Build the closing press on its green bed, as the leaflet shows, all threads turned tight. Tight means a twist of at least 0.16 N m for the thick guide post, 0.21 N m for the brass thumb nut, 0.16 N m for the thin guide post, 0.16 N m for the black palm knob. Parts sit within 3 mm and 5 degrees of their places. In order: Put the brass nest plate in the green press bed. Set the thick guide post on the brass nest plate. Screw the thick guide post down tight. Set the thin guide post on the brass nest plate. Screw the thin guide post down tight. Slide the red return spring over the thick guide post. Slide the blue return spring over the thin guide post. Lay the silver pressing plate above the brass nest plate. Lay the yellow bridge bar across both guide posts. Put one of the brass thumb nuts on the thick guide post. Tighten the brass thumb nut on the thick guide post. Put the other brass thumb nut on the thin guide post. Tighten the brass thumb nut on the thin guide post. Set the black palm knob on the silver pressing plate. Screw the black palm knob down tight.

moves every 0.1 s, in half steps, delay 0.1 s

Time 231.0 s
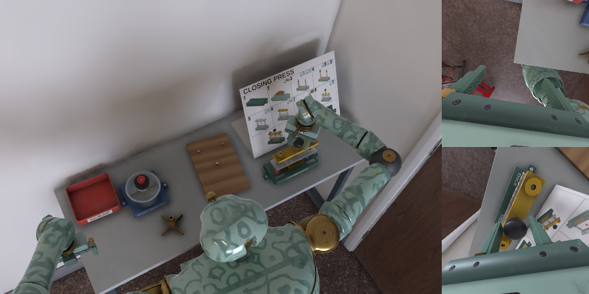C558 R582852472501600500405501530051e634795422 L405834359500600500591500542110e413750293

R500500500500392500500
R501498498500392500500
R501500498500392500500
R500500500500392500500
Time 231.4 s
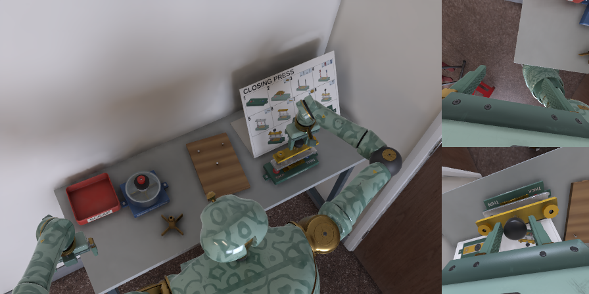C558 R582852472501600500414501450051e633793422 L405834359500600500591500542110e413750293

R500498500500392500500
R500498500500390500500e498490499 Le502500501
R500500500500390500500
R501498498500392500500
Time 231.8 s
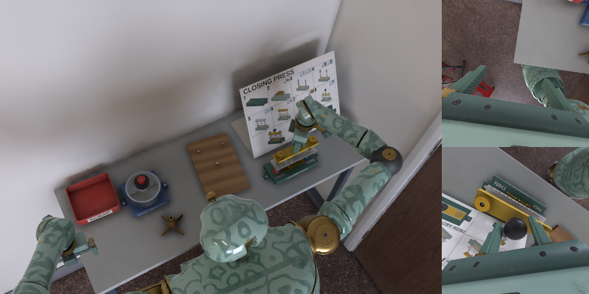C558 R582852472501600501490501401051e633792421 L405834359500600500591500542110e413750293

R501498498498392499500
R500500500498392499500
R500500500500392500500e498490499 Le502500501
R500498500500392500500
